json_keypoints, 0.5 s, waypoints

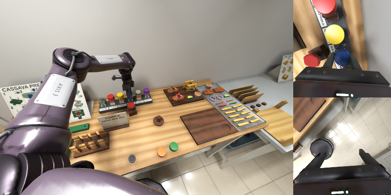R 362 -507 268, 0 0 -100, 0 -100 0, 110. L 617 351 104, 0 1 -100, 96 27 0, 47. Base. Head 20 44. Camera 132 27 619, 67 25 -70, 34 -94 0
{"right": {"points": [362.2, -507.1, 388.4, 361.9, -441.8, 268.6, 361.9, -571.8, 268.3]}, "left": {"points": [617.0, 350.2, 224.1, 649.3, 359.8, 104.2, 585.2, 341.9, 104.0]}, "base": [0.0, 0.0, 0.000], "head": [0.352, 0.775]}

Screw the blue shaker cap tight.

{"right": {"points": [361.8, -507.0, 388.5, 361.7, -441.8, 268.6, 361.7, -571.8, 268.4]}, "left": {"points": [617.5, 349.8, 222.8, 657.1, 358.7, 102.5, 576.5, 341.4, 103.0]}, "base": [-0.1, 0.2, 0.000], "head": [0.344, 0.775]}
